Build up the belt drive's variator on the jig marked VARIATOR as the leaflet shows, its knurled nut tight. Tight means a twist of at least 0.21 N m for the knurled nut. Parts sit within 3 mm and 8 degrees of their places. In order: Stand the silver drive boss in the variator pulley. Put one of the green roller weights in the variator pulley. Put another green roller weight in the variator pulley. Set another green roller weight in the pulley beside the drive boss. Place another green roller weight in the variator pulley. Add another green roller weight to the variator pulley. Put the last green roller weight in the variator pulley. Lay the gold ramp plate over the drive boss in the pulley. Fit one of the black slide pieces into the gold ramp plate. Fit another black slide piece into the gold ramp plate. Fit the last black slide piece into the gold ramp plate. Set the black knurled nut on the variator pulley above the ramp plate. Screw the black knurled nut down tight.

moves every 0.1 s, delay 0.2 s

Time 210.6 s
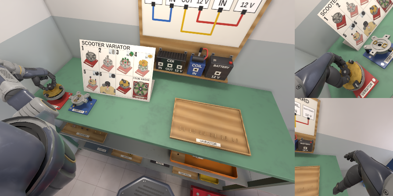C552 R621572274500587549568464563096t515488623i521606624m504606625r487607622l472604602e603609203 L367628373499600500443499418024t516474624i524435625m506435625r490457556l478459551e407592308 E518552

hold
hold
L500498499499504500500t499490497i499505498m500505498
L500498498499506500500t500499500i500501500m500501500
L499498498500495500500t500501500i500499500m500499500
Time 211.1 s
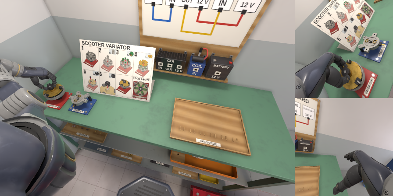C552 R621572274500587549569464563096t515488623i521606624m504606625r487607622l472604602e603609203 L367628373500600500430500429024t516474624i524435625m506435625r490457556l478459551e403584309 E518552

L499498498500482500500t500502500i500498500m500498500
L501499498499477500500t500504500i500497500m500497500
L501499498499476500500t500505500i499494500m500494500r500501502l500500502
L500500499500467500500t499503500r500502504
L500500499500456500500i500497500r500503505l501502505
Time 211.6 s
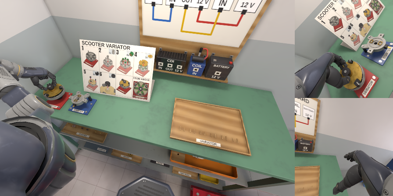C552 R621572274501587549569464563096t515488623i521606624m504606625r487607622l472604602e603609203 L367628373500600500443500418030t516477624i524432626m506432626r490457556l478459551e407592308 E518552

L501500499500451499500r500501505l500501503
L501499499500449500500r500500504l501502505
L501499499500448500500r500499503
L501499499500448500500r500500502
L500499499499449500500m501500500r500500502l500500501
